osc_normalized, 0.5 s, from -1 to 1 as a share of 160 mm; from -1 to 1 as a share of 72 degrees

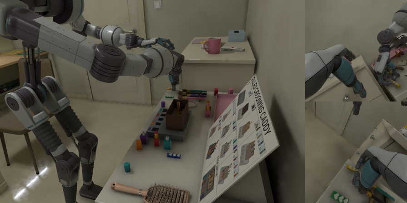R 583 386 17, 2 0 -100, -11 99 0, 1, tips 24 42 132, 28 72 135, 9 55 80. L 491 499 206, 67 -6 -74, -74 7 -67, 119, tips 22 14 152, 30 -130 154, 6 -130 154. Base. Camera 864 -794 528, -31 84 -44, 95 31 -7

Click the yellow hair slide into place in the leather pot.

[0.078, -0.371, 0.415, 0.018, -0.212, -0.018, 1.00, 0.000, 0.000, 0.000, 0.000, 0.000, 0.000, 0.000, 0.000, 0.000, 0.000, 0.000, 0.000, 0.000, 0.000, 0.000, -1.00, 0.000, 0.000, 0.000, 0.000, 0.000, 0.000, 0.000, 0.000, 0.000, 0.000, 0.000, 0.000]
